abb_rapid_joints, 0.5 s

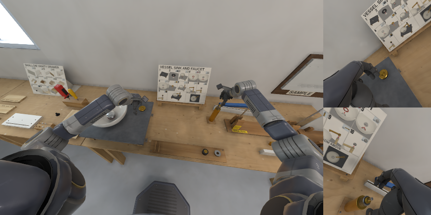R joints 41 69 -71 54 47 -58 25, 686 -345 996, -1 0 -100, 98 -19 -1, 55, tips 15 12 125, 23 82 125, 6 82 125, -10 40 66, -22 39 60. L joints 56 62 -82 106 39 -78 44, 520 211 1034, 0 0 -100, -100 0 0, 69, tips 15 -5 125, 24 -88 126, 6 -88 125, -10 -40 66, -21 -39 60. Torso joints 682. Base. Camera 111 10 1540, 65 8 -76, 13 -99 0
T_ROB_R: MoveAbsJ [40.8,68.6,-71.1,54.5,47.3,-57.9,24.7], vmax, fine, tool0;
T_ROB_R: g_MoveTo 55.1;
T_ROB_R: Set_thumb [15.2,11.7,124.6];
T_ROB_R: Set_index [23.4,81.8,125.5];
T_ROB_R: Set_middle [6.2,81.9,125.1];
T_ROB_R: Set_ring [-9.8,40.1,66.0];
T_ROB_R: Set_little [-21.6,39.1,60.1];
T_ROB_L: MoveAbsJ [56.2,62.1,-81.7,106.0,39.0,-77.7,44.1], vmax, fine, tool0;
T_ROB_L: g_MoveTo 68.7;
T_ROB_L: Set_thumb [15.3,-4.7,124.6];
T_ROB_L: Set_index [24.2,-88.3,125.5];
T_ROB_L: Set_middle [6.4,-88.3,125.1];
T_ROB_L: Set_ring [-9.6,-40.5,66.1];
T_ROB_L: Set_little [-21.4,-38.7,59.9];
Set_torso [681.9];
Set_base [0.0,0.0,0.0];

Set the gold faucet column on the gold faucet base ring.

T_ROB_R: MoveAbsJ [39.9,62.6,-73.8,49.7,44.0,-49.2,25.6], vmax, fine, tool0;
T_ROB_R: g_MoveTo 55.6;
T_ROB_R: Set_thumb [15.4,11.4,124.6];
T_ROB_R: Set_index [23.4,81.2,125.3];
T_ROB_R: Set_middle [6.2,82.1,125.1];
T_ROB_R: Set_ring [-9.9,40.1,65.3];
T_ROB_R: Set_little [-21.0,39.5,59.8];
T_ROB_L: MoveAbsJ [56.1,62.2,-81.6,106.0,39.1,-77.8,44.1], vmax, fine, tool0;
T_ROB_L: g_MoveTo 69.1;
T_ROB_L: Set_thumb [15.2,-4.3,124.7];
T_ROB_L: Set_index [24.1,-88.5,125.5];
T_ROB_L: Set_middle [6.4,-88.9,125.3];
T_ROB_L: Set_ring [-9.6,-40.5,66.2];
T_ROB_L: Set_little [-21.2,-38.7,59.9];
Set_base [0.0,-0.1,0.0];
